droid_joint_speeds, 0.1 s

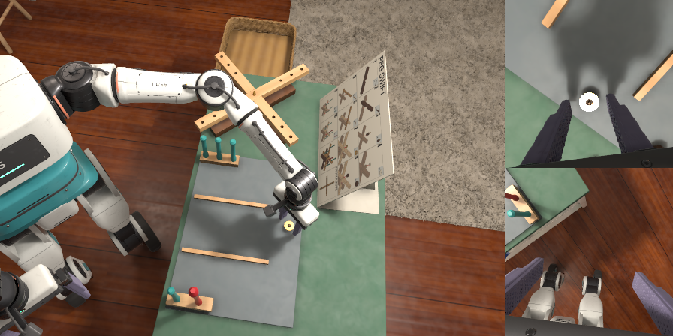R joints 115 21 -92 90 -66 97 -110, 436 -61 328, 0 0 -100, 0 -100 0, 128. L joints 89 55 -115 54 106 -69 86, 525 521 47, 0 0 -100, -100 1 0, 50. Torso joints 374. Base. Camera 766 149 1172, -35 31 -88, 63 78 2

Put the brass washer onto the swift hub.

[0.00, 0.00, 0.00, 0.00, 0.00, 0.00, 0.00, 0.00, -0.12, -0.05, 0.02, -0.09, 0.02, 0.07, -0.04, 0.61, 0.000, 0.000, 0.000, 0.00]
